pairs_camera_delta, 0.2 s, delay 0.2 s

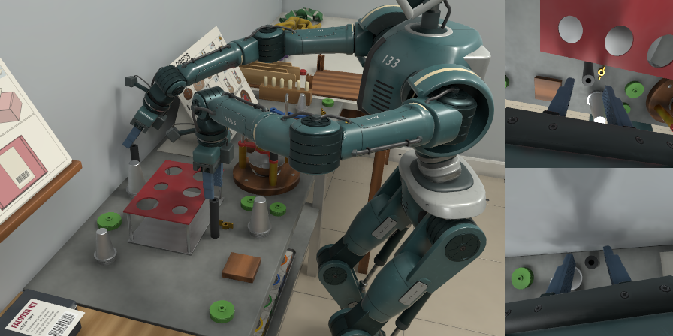R -320 -79 1451, -57 65 51, 17 -51 84, 44. L -87 44 1236, -1 85 53, 30 -50 81, 44. Base. Camera 828, 1 -85 -53

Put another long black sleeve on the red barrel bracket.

R: position x=+0 y=+33 z=+21 rotation rx=+0.0 ry=+0.0 rz=+0.0 | L: position x=+0 y=+0 z=+0 | base forward=+0 left=+0 turn_left=+0.0
